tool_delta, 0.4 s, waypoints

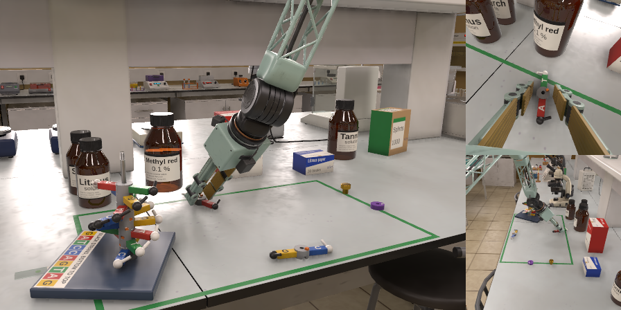R -79 364 1045, -45 76 48, 73 0 68, 49. Base. Camera 1296, 0 24 97, 100 -1 0

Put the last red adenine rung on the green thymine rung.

R499500502500500500500 B500500500
